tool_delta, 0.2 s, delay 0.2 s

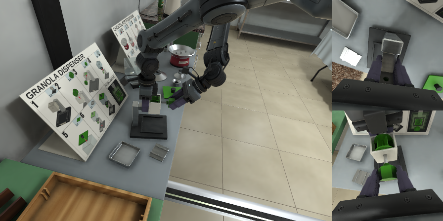R 83 505 626, -70 71 -2, -3 0 100, 41. L -33 535 623, 0 100 0, -3 0 100, 30. Base. Camera 667, 7 66 75, 99 -11 0

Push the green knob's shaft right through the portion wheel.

R515500515500501500490 L497501500499500500491 B500500500
